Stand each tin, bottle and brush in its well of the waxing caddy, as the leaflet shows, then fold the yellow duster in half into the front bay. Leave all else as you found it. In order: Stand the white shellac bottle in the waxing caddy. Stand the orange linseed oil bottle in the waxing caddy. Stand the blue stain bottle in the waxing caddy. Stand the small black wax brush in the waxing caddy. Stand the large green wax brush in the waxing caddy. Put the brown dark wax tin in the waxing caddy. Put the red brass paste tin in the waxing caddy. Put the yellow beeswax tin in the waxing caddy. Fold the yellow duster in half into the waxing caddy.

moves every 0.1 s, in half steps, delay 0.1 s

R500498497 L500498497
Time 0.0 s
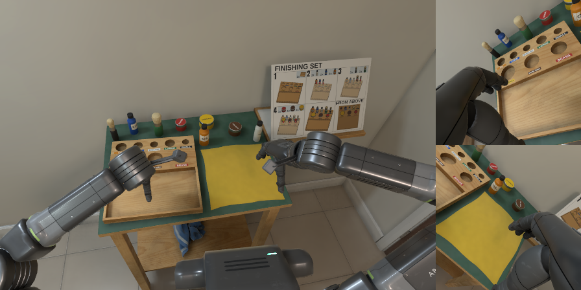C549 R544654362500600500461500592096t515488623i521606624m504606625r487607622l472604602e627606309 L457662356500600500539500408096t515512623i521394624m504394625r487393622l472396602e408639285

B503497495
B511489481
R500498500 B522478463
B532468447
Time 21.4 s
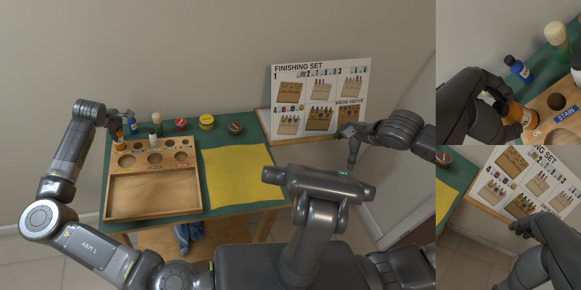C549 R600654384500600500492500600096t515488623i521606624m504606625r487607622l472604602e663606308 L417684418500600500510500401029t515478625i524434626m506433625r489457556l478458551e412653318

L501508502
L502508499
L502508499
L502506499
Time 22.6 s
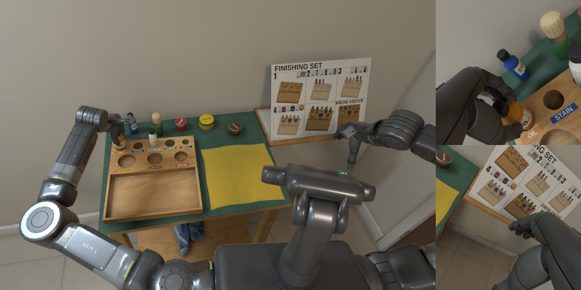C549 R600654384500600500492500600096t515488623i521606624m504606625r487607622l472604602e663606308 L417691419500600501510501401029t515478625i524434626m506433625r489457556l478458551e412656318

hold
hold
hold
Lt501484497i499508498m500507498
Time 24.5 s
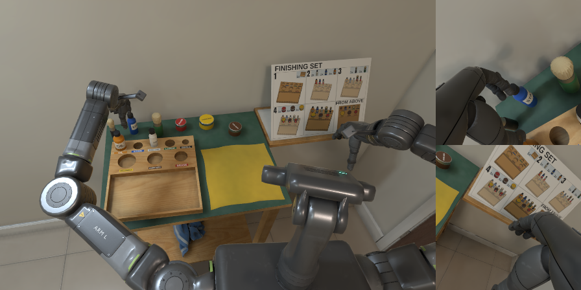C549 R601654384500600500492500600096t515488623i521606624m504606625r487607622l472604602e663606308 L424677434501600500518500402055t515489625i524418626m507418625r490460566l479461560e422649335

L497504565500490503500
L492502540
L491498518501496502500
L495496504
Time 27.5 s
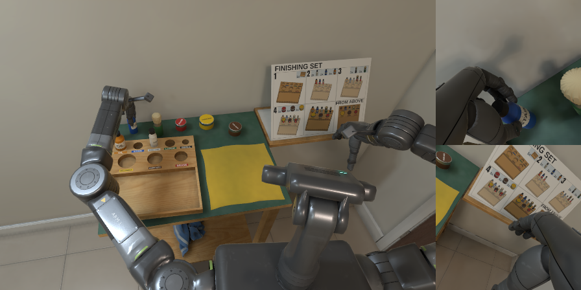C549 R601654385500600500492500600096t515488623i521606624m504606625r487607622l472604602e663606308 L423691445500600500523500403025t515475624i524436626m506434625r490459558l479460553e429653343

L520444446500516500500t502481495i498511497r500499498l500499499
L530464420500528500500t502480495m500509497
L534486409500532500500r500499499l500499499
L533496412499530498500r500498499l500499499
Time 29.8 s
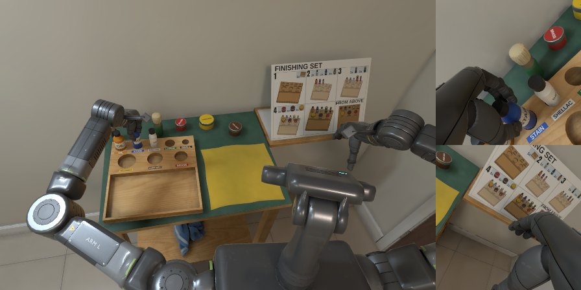C549 R601654384500600500492500600096t515488623i521606624m504606625r487607622l472604602e663606308 L432688422501600501496501400025t515475624i524436626m506434625r490457556l478458551e414655322

L502508499
L503508497
L502508499
L502508499
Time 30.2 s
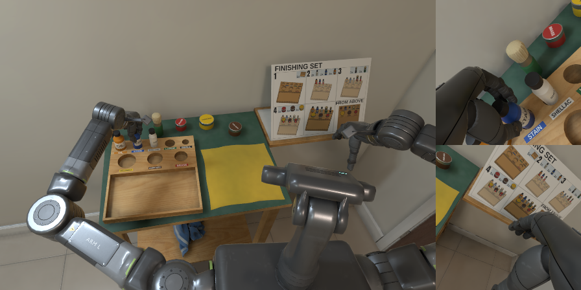C549 R601654384500600500492500600096t515488623i521606624m504606625r487607622l472604602e663606308 L433690422501600501496501400025t515475624i524436626m506434625r490457556l478458551e414656322

L502508499
L500508497
L500506497
hold
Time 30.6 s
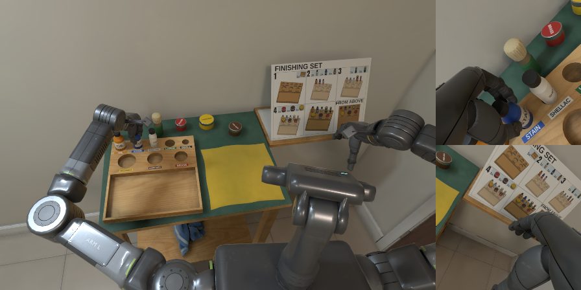C549 R601654384500600500492500600096t515488623i521606624m504606625r487607622l472604602e663606308 L433691422501600501496501400025t515475624i524436626m506435625r490457556l478458551e414656322

L500504500500500500500
hold
L500498497
L500498497
hold
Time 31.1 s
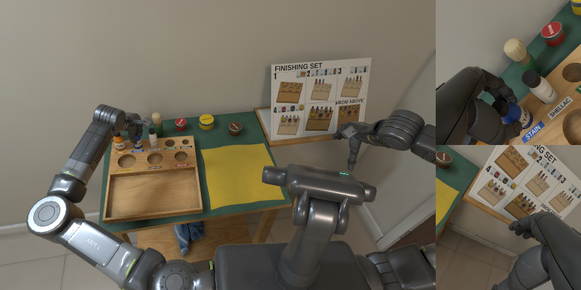C549 R601654384500600500492500600096t515488623i521606624m504606625r487607622l472604602e663606308 L433691422501600501496501400025t515475624i524436626m506435625r490457556l478458551e414656322

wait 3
Lt502487497i499507498m500506498
L502496499t500497500i500502500m500501500
Lt500501500i500499500m500499500
L500494497t500501500i500498500m500498500
L500494497t500501500i500498500m500498500
L500490497t500502500i500498500m500498500
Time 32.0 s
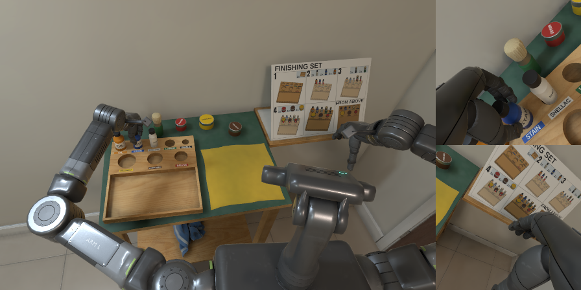C549 R601654384500600500492500600096t515488623i521606624m504606625r487607622l472604602e663606308 L433691422501600501496501400030t515478625i524433626m507432626r490457556l478458551e414656322

L502482499t500506500i500492500m500494500r500501502l500501501
L500470500t500508500i500488500m500490500r500504504l501503503
L490450503t500505500r500501505l500501504
L476434509500498500500r500501503l501501503
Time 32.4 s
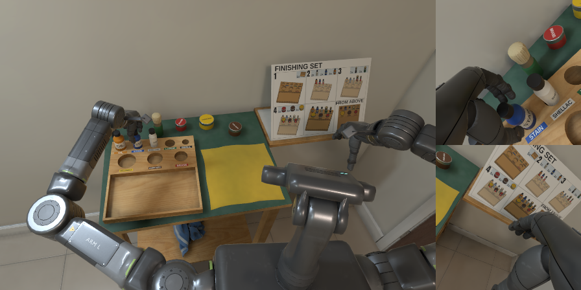C549 R601654384500600500492500600096t515488623i521606624m504606625r487607622l472604602e663606308 L432685422501600501496501400047t515485625i524423626m507423626r490459559l478461554e415654323

L459440519500486500500r499499504l500499504
L444458526498472501500r500500504l501501504
L435480531498464501500l501501504
L430492532498464501500r500500502l500500502
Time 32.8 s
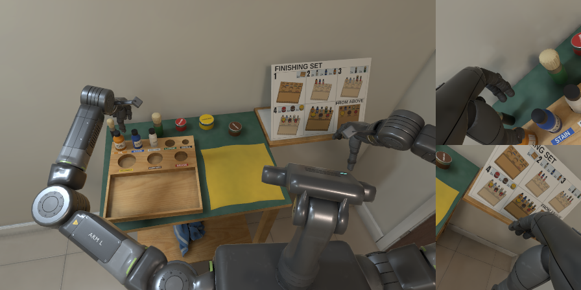C549 R601654384500600500492500600096t515488623i521606624m504606625r487607622l472604602e663606308 L421677427501600500512500401049t515485625i524421626m507422626r490459564l479461559e418651328

L429496533498466501500l500500501
L434496530500470503500r500501501
L451498523501478502500
L468498514501486502500r500501501e515488518
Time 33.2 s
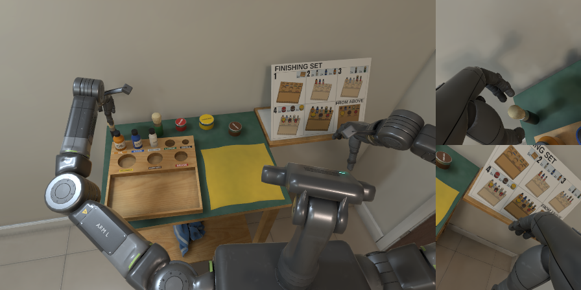C549 R601654384500600500492500600096t515488623i521606624m504606625r487607622l472604602e663606308 L408677433501600499532499405049t515485625i524421626m507422626r490460566l478461560e423649335

L485496507
hold
L502498499
hold
L502500499t500497500i500505500m500503500
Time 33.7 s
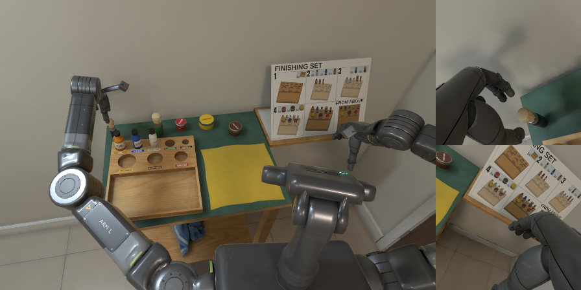C549 R601654384500600500492500600096t515488623i521606624m504606625r487607622l472604602e663606308 L406676434500600500535500406049t515485625i524421626m507422626r490460566l479461560e424648336

L503512500t500494500i500507500m500506500
L506526500i500507500
L506542500t500495500i500508500m500506500
L504552499t500495500i500508500m500506500
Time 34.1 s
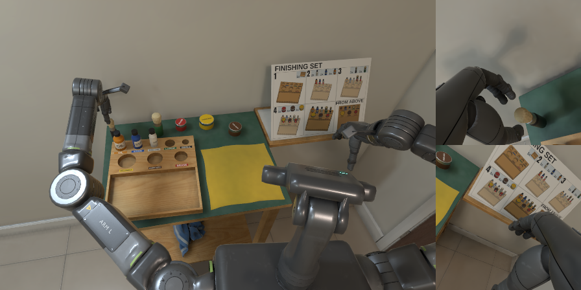C549 R601654384500600500492500600096t515488623i521606624m504606625r487607622l472604602e663606308 L406680435500600500535500406037t515480625i524429626m507427626r490460566l479461560e423650336

L502558499t500495500i500508499m500506500
L500558497t500495500i500508499m500506500
L502546499t500494500i500507500m500506500
L502536499501500502500t500494500i500505500m500506500
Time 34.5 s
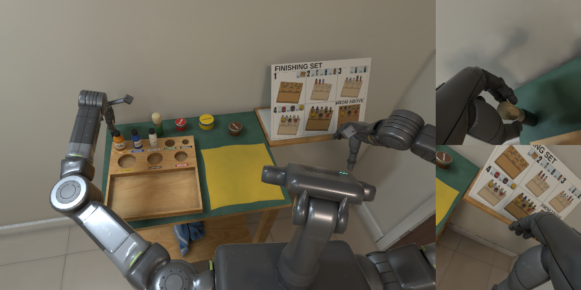C549 R600654384500600500492500600096t515488623i521606624m504606625r487607622l472604602e663606308 L406694435500600500535500406020t515473625i524440626m507436626r490460566l479461560e422656334

L502518499t500494500i499506500m500506500
Lt500499499i499502499m500506499
Lt501492498i499505499m500502499
Lt502483495i498508497m499505497r500499498l500499498
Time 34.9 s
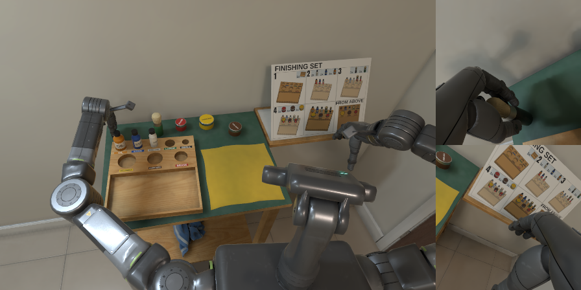C549 R601654384500600500492500600096t515488623i521606624m504606625r487607622l472604602e663606308 L406696435500600500535501406019t514474625i524441626m507440626r490460566l479461560e421657334

Lt503476493i498511496m499508496r500500497l501500497
Lt503475493i497512496m499509496r500500497l501499497
Lm500509496r500500497l501499497
Lt503477493i497512495r500500497
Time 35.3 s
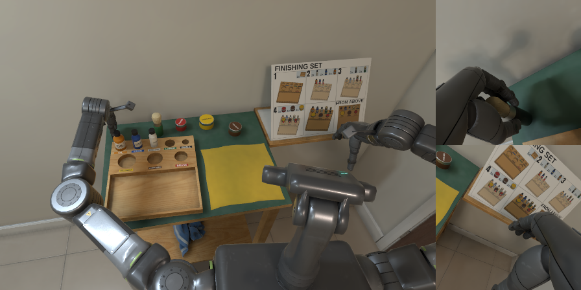C549 R601654384500600500492500600096t515488623i521606624m504606625r487607622l472604602e663606308 L406696435500600500535501406016t515472625i524441626m506440625r490460562l479460556e421657334

L500498497i498513495r500500497l500500498
L500488497
L500474497r500499497l500500498
L500448497
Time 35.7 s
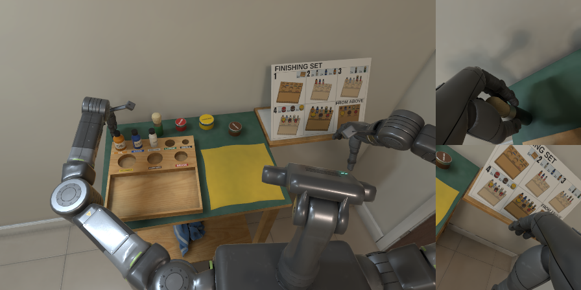C549 R600654385500600500492501600096t515488623i521606624m504606625r487607622l472604602e663606308 L406695435500600500535500406016t515472625i525441626m506440625r490460560l479460554e422656334

L500428497t502477493r500499498l500499498e507466512
L502416499e512458511
L506414498r499499498
L516416497
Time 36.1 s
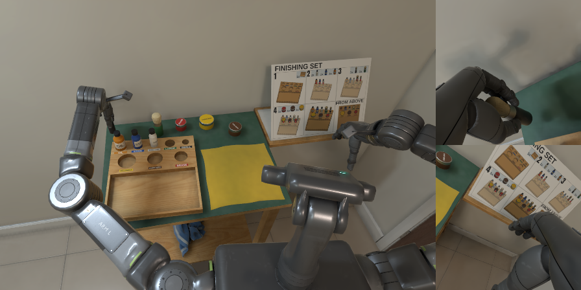C549 R600654384500600500492500600096t515488623i521606624m504606625r487607622l472604602e663606308 L406681435500600500535500406016t514472625i525441626m506440625r490459557l478459552e423649336

L527424495
L556438495
L580458490
L598478489
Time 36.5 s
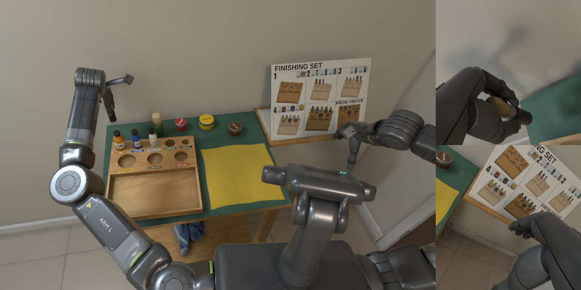C549 R601654384500600500492500600096t515488623i521606624m504606625r487607622l472604602e663606308 L417667434499600500535500406016t514472625i525441626m506440625r490458556l478459552e425644337

L606490487e501494502
L610498488e508490509
L610498488
L610496488
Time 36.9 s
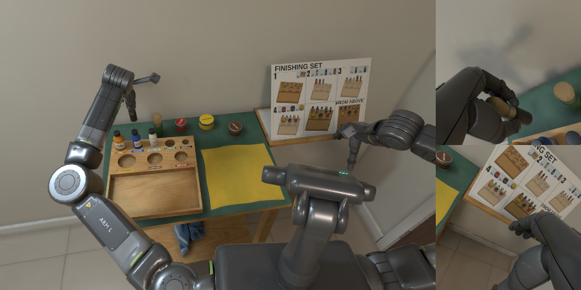C549 R601654384500600500492500600096t515488623i521606624m504606625r487607622l472604602e663606308 L436666433499600500535501406016t514472625i525441626m506440625r490458556l478459552e426643337

L612498487
L608498488
L605500488e530492530
L598508489e530490527
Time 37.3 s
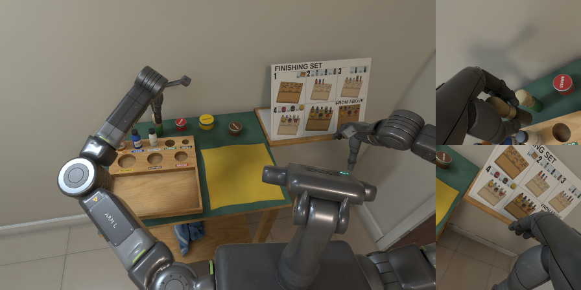C549 R601654384500600500492500600096t515488623i521606624m504606625r487607622l472604602e663606308 L458666431499600500535501406016t514472625i525441626m506440625r490458556l478459552e430642343

L588518489
L565528493
L539542493
L520546496
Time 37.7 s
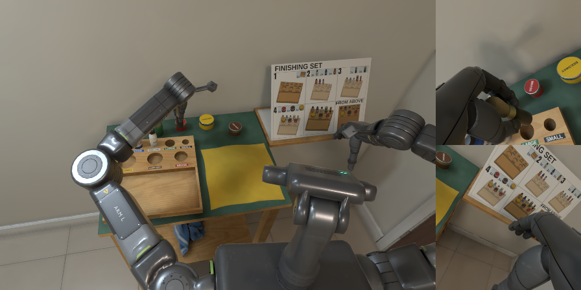C549 R601654384500600500492500600096t515488623i521606624m504606625r487607622l472604602e663606308 L474671430499600500535501406016t514472625i525441626m506440625r490458556l478459552e435643347

L510550497t504477493r500499499l500499499
L503552497
L500550497
L499542498
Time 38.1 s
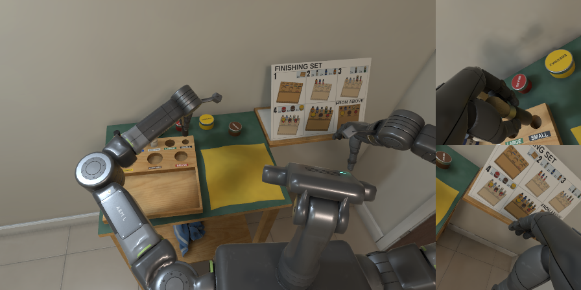C549 R601654384500600500492500600096t515488623i521606624m504606625r487607622l472604602e663606308 L477682429499600500535500406016t515472625i525441626m506440625r490457555l478458551e434649347

L499530498
L499516498
hold
hold
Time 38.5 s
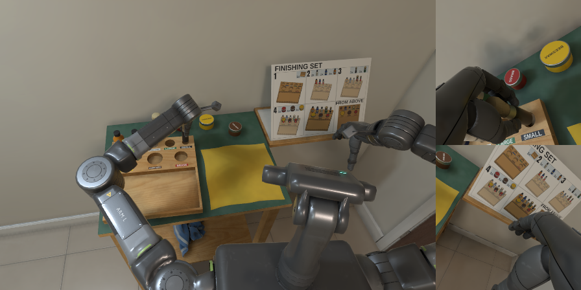C549 R601654384500600500492500600096t515488623i521606624m504606625r487607622l472604602e663606308 L477687430499600500535500406016t515472625i525441626m506440625r490457555l478458551e433651347

hold
L499498498
L497500497
L499502496e497496497
L500506497e499496498
L500506497
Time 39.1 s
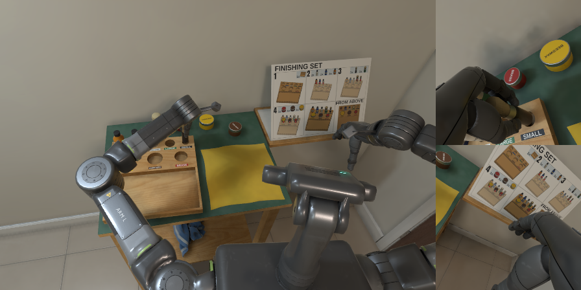C549 R601654384500600500492500600096t515488623i521606624m504606625r487607622l472604602e663606308 L477688429500600500535500406016t515472625i525441626m506440625r490457555l478458551e433650347

L499510498
L499508498
L499510498
L500510497
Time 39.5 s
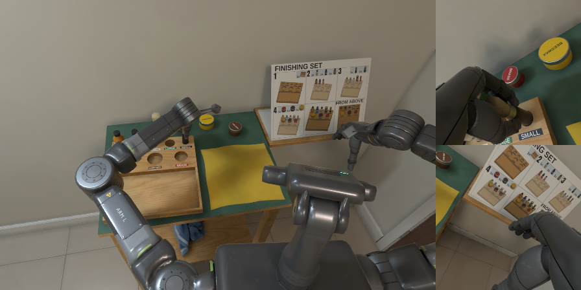C549 R601654384500600500492500600096t515488623i521606624m504606625r487607622l472604602e663606308 L476690429499600500535500406016t515472625i525441626m506440625r490457555l478458551e433651346

L500510497
L502508499
L500508500
L499508498
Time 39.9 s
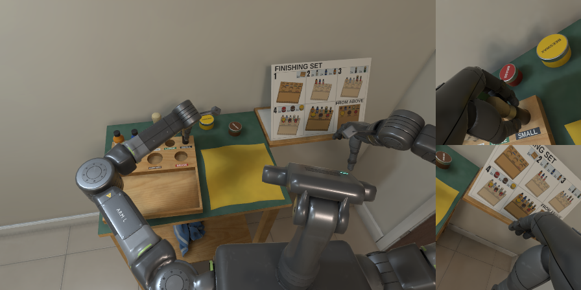C549 R601654384500600500492500600096t515488623i521606624m504606625r487607622l472604602e663606308 L477693429499600500535500406016t515472625i525441626m506440625r490457555l478458551e433652347

L499510498
L500506497
L500504497
hold
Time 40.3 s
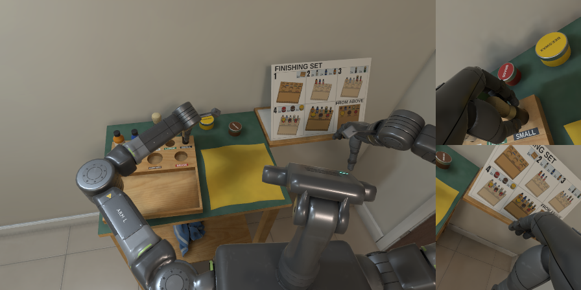C549 R601654384500600500492500600096t515488623i521606624m504606625r487607622l472604602e663606308 L477694429500600501535501406016t515472625i525441626m506440625r490457555l478458551e433653346

hold
Lt501488497i498507498m500504498
L500502497t500499500i500500501m500501500
L500500497t500501500i500499500m500499500
Lt500501500i500499499m500499500
L500496497t500502500i500498499m500498500
L500492497t500502500i500497500m500497500
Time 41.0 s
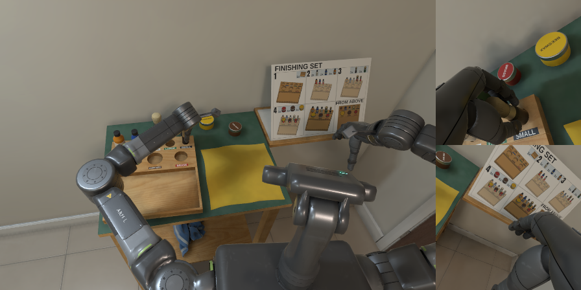C549 R601654385500600500492500600096t515488623i521606624m504606625r487607622l472604602e663606308 L477694429499600500535500406021t514474625i525439626m506438626r490457555l478458551e433653346

L500482497t501507499i499489499m500491499r500501504l501502503
L500470497t501510499i499485499m500487499l500501503
L499446498t500514499i499483499m500484500r500502507l500501503
L499428498t500511500i500487500m500487501r500501504l501503504
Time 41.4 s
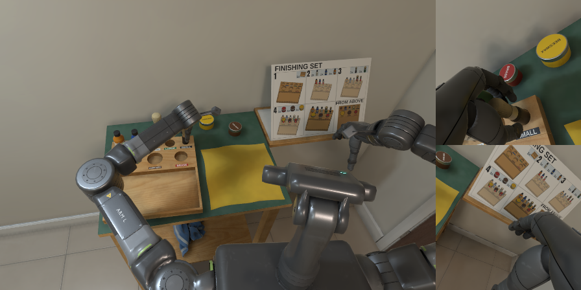C549 R601654384500600500492500600096t515488623i521606624m504606625r487607622l472604602e663606308 L477690429500600500535500406041t515482624i524426625m506427625r490459559l478459553e433651347

L496424498t500506500i500493500l501502504e507464502
L492432499m500497500r500500502e504466499
L478458502500506500500r500500502l501500502
L465480505500512500500r500500502
